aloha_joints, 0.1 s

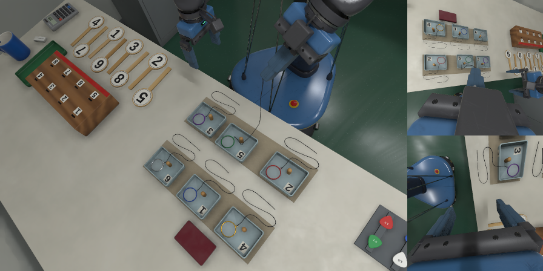R joints -36 19 97 2 -112 113, 451 65 134, 3 5 -100, 97 24 4, 94. L joints 35 2 136 36 -109 -12, 454 326 271, 61 -24 -75, -7 -96 26, 0. Torso joints 702. Camera 686 550 699, -11 -44 -89, -77 61 -20
[0.605, 0.040, 2.381, 0.620, -1.901, -0.217, 0.00, -0.635, 0.324, 1.693, 0.026, -1.960, 1.977, 1.00, 0.702]

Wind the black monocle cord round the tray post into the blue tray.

[0.522, -0.052, 2.424, 0.556, -1.847, -0.128, 0.00, -0.635, 0.324, 1.692, 0.026, -1.959, 1.977, 1.00, 0.702]
